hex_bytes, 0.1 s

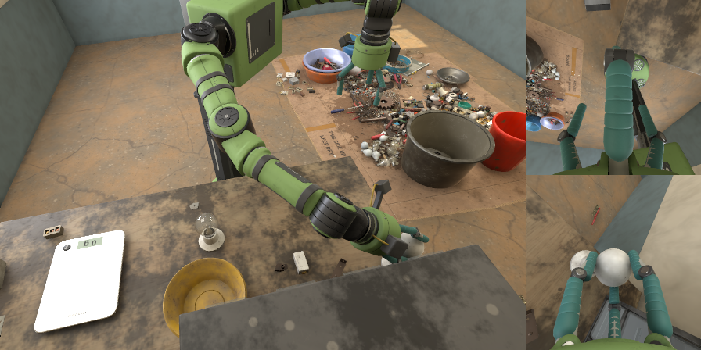R 282 571 302, 79 62 6, 61 -79 5, 52. L 246 460 696, 0 100 0, -54 0 -84, 102. Camera 669, -3 74 67, 100 4 0

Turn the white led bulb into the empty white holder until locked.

7F97C083080080080096E800800800800800800000
